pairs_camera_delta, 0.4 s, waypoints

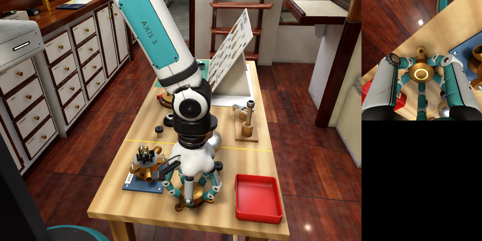R 27 167 652, 2 83 56, 15 -55 82, 51, tips 0 -35 146, 32 -11 146, 19 27 147, -19 27 146, -33 -10 146. Base. Camera 529, -2 -83 -56

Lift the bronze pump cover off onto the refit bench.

position x=+0 y=+1 z=+0 grip=+9 thumb thumb_x=+0 thumb_y=-4 thumb_z=+0 index index_x=+4 index_y=-1 index_z=+0 middle middle_x=+3 middle_y=+5 middle_z=+0 ring ring_x=-3 ring_y=+4 ring_z=+0 little little_x=-4 little_y=-1 little_z=+0 | base forward=+0 left=+0 turn_left=+0.0
